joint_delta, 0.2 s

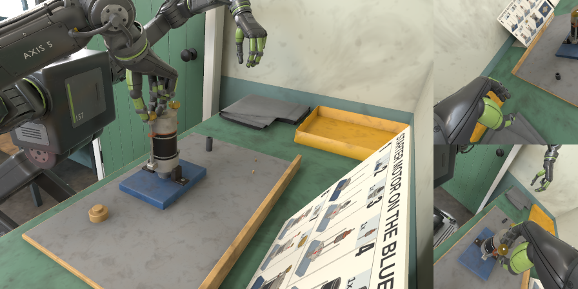R joints 126 57 -95 93 135 -85 -37, 412 -217 205, 0 -1 -100, 17 99 -1, 23, tips 10 29 123, 24 67 125, 6 67 125, -10 41 58, -22 40 52. L joints -41 138 62 77 129 -69 -10, 530 210 239, 0 0 -100, -76 65 0, 33, tips 15 -23 125, 24 -70 125, 6 -71 125, -10 -40 66, -22 -39 59. Torso joints 256. Base. Camera 678 -728 427, -21 87 -46, 96 26 5

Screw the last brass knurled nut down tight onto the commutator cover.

R500498497497506498490499t500500500i500499500m500500500r500500500l500500500 L500499500503499501501499t500500500i500500500m500500500r500499499l500500499 B500500500
